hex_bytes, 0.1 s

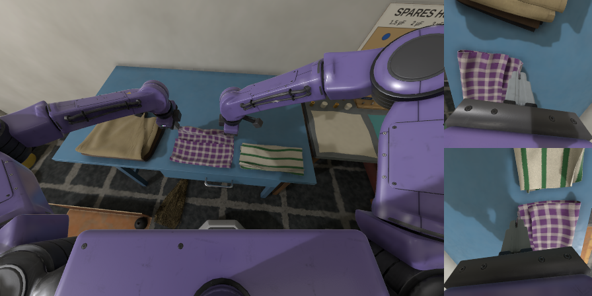R 38 540 390, 2 97 24, -10 24 -97, 2. L -195 540 418, 2 97 23, 10 -23 97, 3. Base. Head 0 60. Camera 1438, 0 87 50, 100 0 0

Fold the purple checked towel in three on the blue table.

8048678088587FD7FCFFF7FF7938087A7800800FFF800800800800800
